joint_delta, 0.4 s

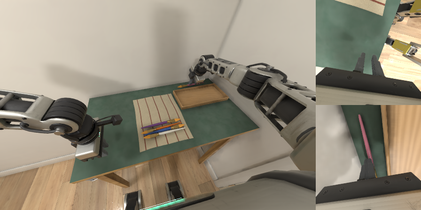R joints 73 32 -81 34 -97 55 -92, 667 -368 26, 40 2 -92, -92 -5 -40, 0. L joints 107 41 -125 135 -97 64 5, 289 146 77, 0 0 -100, -100 -6 0, 20. Torso joints 399. Base. Head -12 48. Camera 116 -16 470, 65 -14 -74, -21 -98 0

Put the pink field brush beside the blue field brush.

R503524490547491518530500 L501501500501501500500500 B500500500
